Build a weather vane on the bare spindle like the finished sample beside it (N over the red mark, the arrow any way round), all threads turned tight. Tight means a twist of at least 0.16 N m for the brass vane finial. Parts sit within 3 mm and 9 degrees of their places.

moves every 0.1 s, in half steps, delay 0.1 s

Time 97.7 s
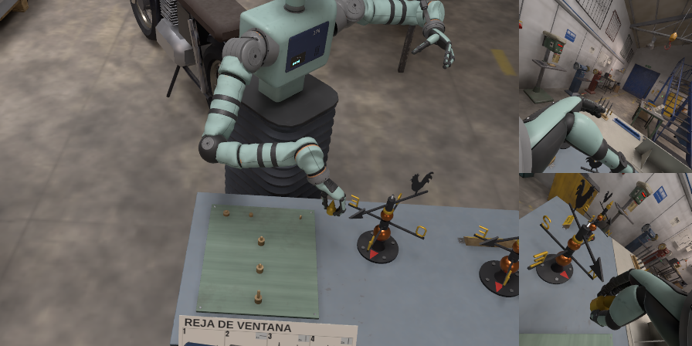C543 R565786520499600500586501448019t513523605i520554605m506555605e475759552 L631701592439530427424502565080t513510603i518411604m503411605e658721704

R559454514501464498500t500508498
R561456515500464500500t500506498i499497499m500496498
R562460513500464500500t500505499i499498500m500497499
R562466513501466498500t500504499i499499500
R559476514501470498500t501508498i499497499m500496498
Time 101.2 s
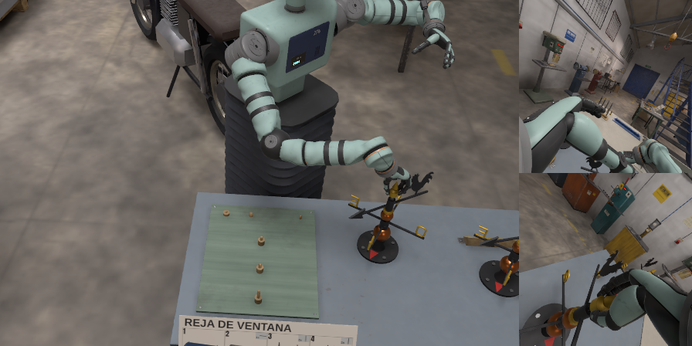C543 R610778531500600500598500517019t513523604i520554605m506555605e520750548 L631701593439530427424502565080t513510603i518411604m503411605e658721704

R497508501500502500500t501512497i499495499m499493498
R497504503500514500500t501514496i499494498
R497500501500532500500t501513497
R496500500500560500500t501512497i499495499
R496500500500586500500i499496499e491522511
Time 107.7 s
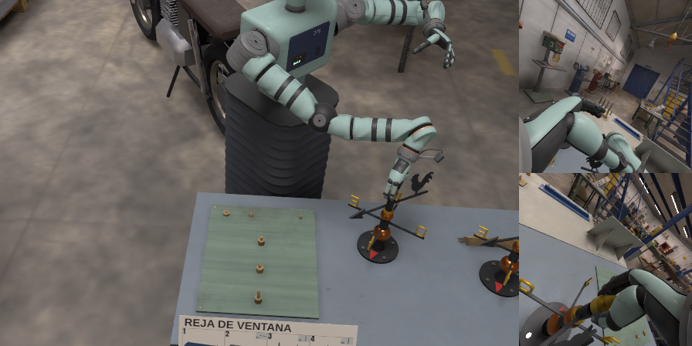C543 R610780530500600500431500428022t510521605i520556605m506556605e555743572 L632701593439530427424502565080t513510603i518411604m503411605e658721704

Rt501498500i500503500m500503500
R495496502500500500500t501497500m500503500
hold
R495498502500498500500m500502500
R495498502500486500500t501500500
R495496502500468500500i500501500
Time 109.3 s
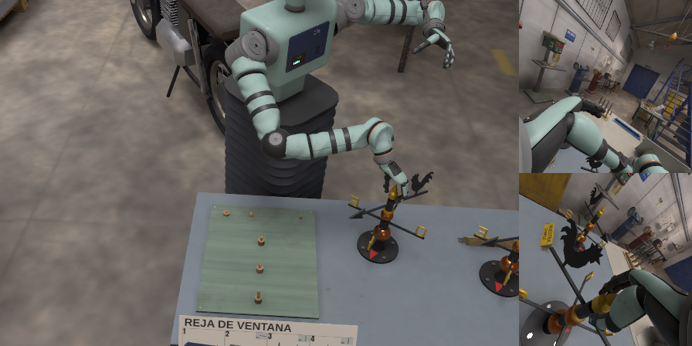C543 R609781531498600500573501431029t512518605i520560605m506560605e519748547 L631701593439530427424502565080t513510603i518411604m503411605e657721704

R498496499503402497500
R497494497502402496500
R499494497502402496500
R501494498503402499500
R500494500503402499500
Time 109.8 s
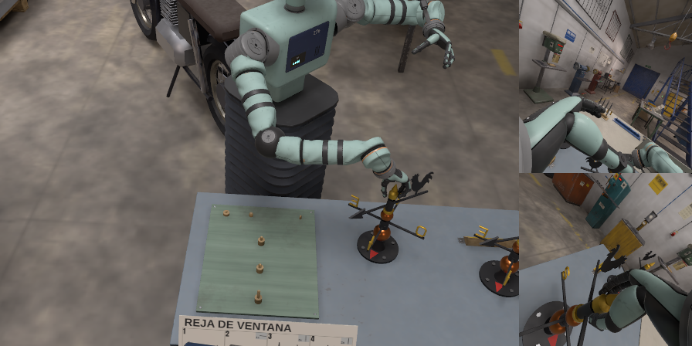C543 R609781531499600499598501519029t512518605i520560605m506560605e517744544 L631701593439530427424502565080t513510603i518411604m503411605e658721704

R499494502501406498500t500503500i500498500m500497500
R499496502500430500500t500506500i500496500m500495500
R498496504500460500500m500495500
R497494503498494499500i500496500
R496494500497526501500t501506499i500499500m500498499
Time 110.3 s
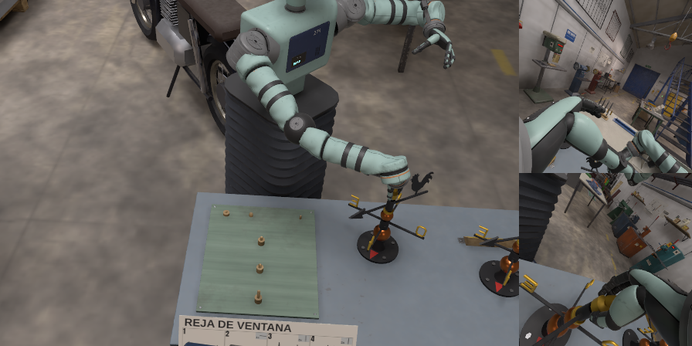C543 R610781531500600501561499579023t512521605i520557605m506556606e536735549 L632701593439530427424502565080t513510603i518411604m503411605e658721704

R496496500499560502500t502516495i500495499m499494497
R496498500500586500500t503525491i499491497m499489495
R496496500500596500500t503523492
R497496503501600498500i498490497m500489496e438520487
R497496503501600498500t503520493
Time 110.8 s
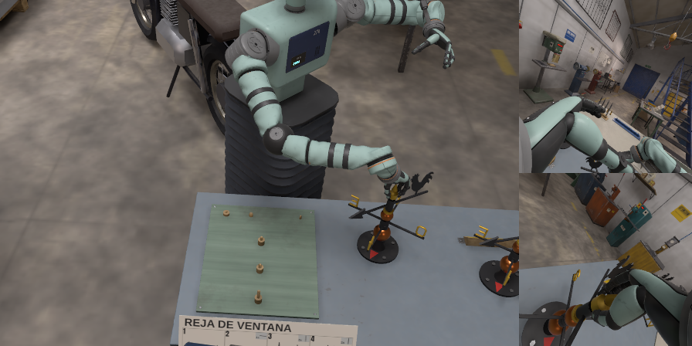C543 R609781530499600500595501531018t512524604i520556605m505555605e520742544 L631701592439530427424502565080t513510603i518411604m503411605e657721705

R497496503500598500500t503519493
R497496503498598499500t504517494i499491497m499490496
R497496501498598499500t503516495i499492498m499491497e524518515
R497496501500600500500t503514496
R497496501500600500500
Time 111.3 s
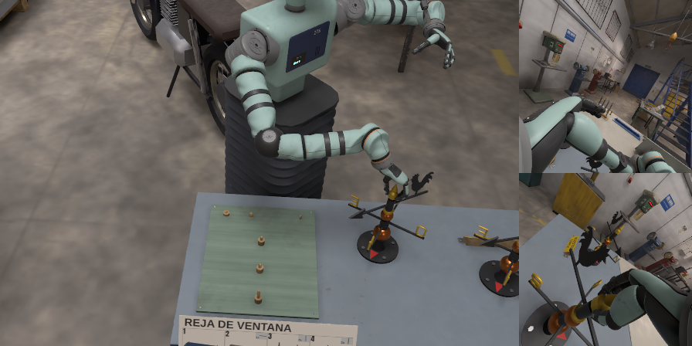C543 R609781531499600501581501442018t512525604i520556605m505555605e516745544 L631701593439530427424502565080t513510603i518411604m503411605e658721704

R497496501498600499500t502513496
R497496501497600501500t501513496i499492498m500493498
R496496500497600501500t500513496i499493498
R496496500497600501500t500512496m501494498
R496494498497600501500t500512497i499494498m501495498
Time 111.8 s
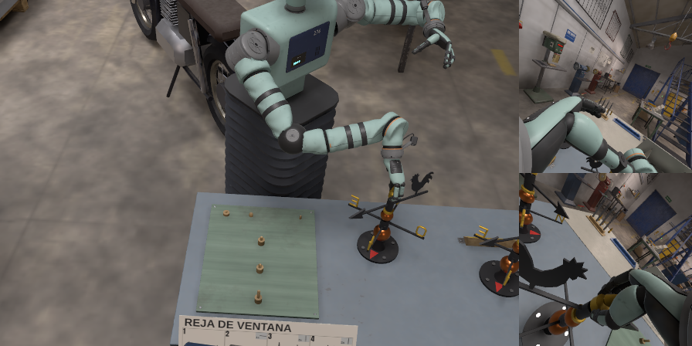C543 R609781531501600501499501400018t513524604i520556605m505554605e535749555 L632701593439530427424502565080t513510603i518411604m503411605e658721704

R496494500499594502500t500509498i499496499m500497499
R495494502498570504500t501504500i500499500m499499500
R495496502497544503500t502501500i500502500m499500500
R493496501497522501500t502500500i500502500m500501500
Rt502499499i500503500m500502499
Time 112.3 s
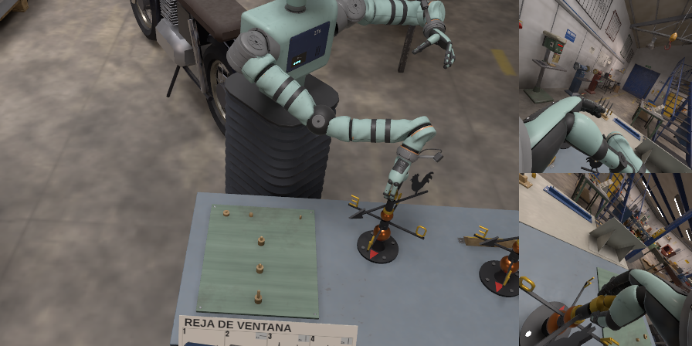C543 R610781530500600501432500427021t511521605i520555605m505554605e554743571 L632701593439530427424502565080t513510603i518411604m503411605e658721704

R495496502t501499499i500503500m500503499
Rt501498499m500503500
R496498500500498500500i500501500
R496496500500486500500
R496496498498468499500
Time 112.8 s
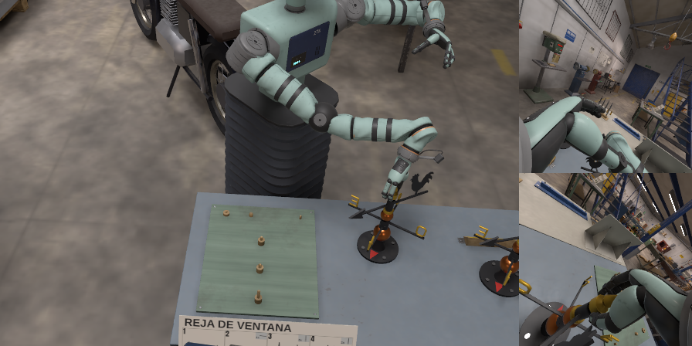C543 R609781531500600500431500428027t513519604i520559605m505558605e555743572 L631701593439530427424502565080t513510603i518411604m503411605e658721704

R496496498499440497500m500502500
R496496500501416498500i500501500
R495498502500404500500
R495500502502402501500t499500501
R497500501502402501500
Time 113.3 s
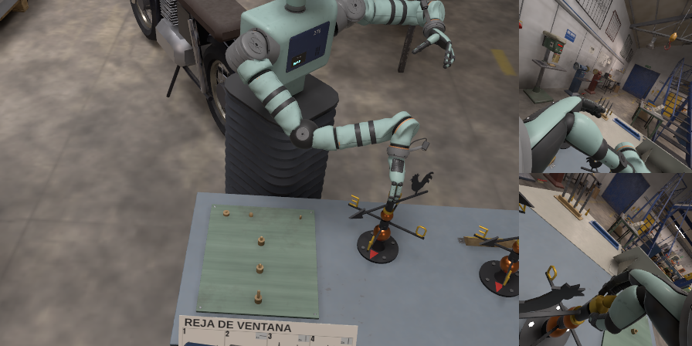C543 R609780530500600499486499401028t513519604i520560605m505560605e539753561 L631701593439530427424502565080t513510603i518411604m503411605e658721704

R498498499502402501500e422478439
R498496499503402499500
R498496499503404499500i500500501
R497496501503402499500
R498494499503402499500
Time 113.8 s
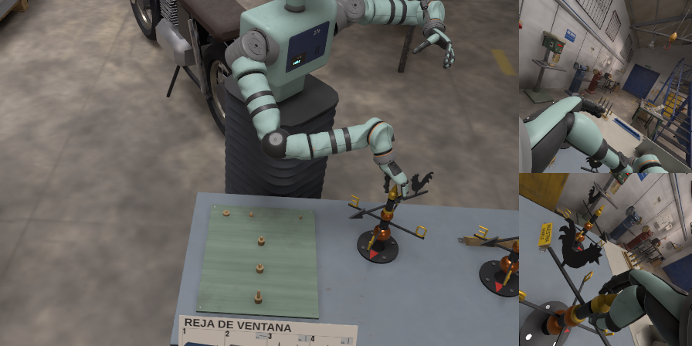C543 R609781531499600499571500430029t512518605i520560605m505560605e519748547 L631701593439530427424502565080t513510603i518411604m503411605e658721704

R499494497503404497500
R499494497503404497500
R498494499503402499500
R500494500501402498500
R500494500503404499500
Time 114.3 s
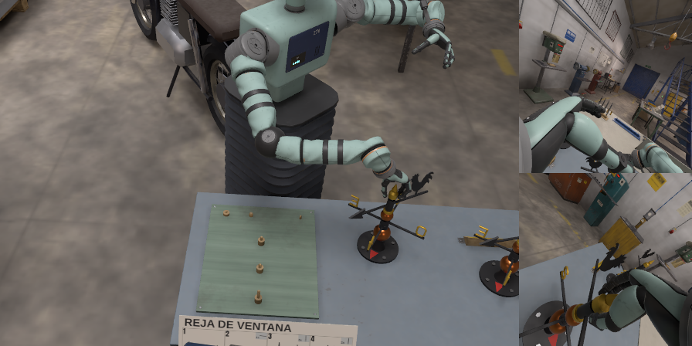C543 R609781531499600499599501516029t512518605i520560606m505560605e517743543 L631701593439530427424502565080t513510603i518411604m503411605e658721704

R499494502503408499500t500504500i500496500m501498501
R498496504501430498500t500506500i500494500m501496501
R498496504500460500500m500495500
R497496501499494502500t501506499i500497499m500497499
R497496501499526502500t501514495i499494497m500495497
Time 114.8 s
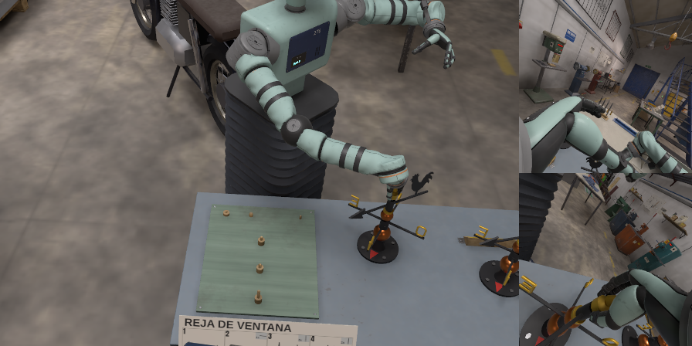C543 R610781531500600500564499577022t513521605i520556606m506557606e535736548 L632701593439530427424502565080t513510603i518411604m503411605e658721704

R496496500500560500500t501518494i499493497m500494497
R496496500500584500500t502515495i499494498m500496498
R497494501500594500500t503519493i499491497m499493497
R497494501499598497500t503523492i498488497m499490496e445518487
R497496501499598497500t503523491i498487496
